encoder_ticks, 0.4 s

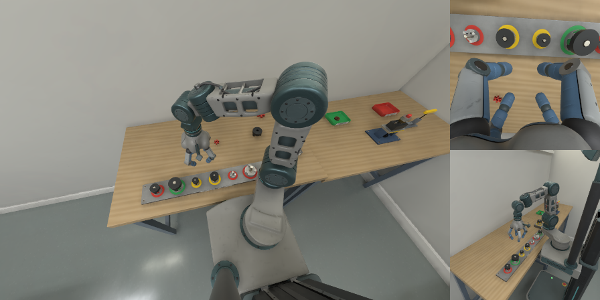R joints 29 -87 1 118 -1 61 10, 367 182 133, 0 1 -100, 67 74 0, 66, tips 0 -43 158, 42 0 158, 0 43 158, -42 0 158. Torso joints 575. Base. Head -12 56. Camera 9 148 685, 54 -12 -83, -21 -98 0
2379,1060,2054,3388,2039,2748,2167,66,0,-43,158,42,0,158,0,43,158,-42,0,158,575,0,0,2048,1908,2686

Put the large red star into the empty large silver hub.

2486,1178,2065,3377,2056,2752,1878,67,0,-43,158,42,0,158,0,42,158,-43,0,158,575,0,0,2048,1910,2684
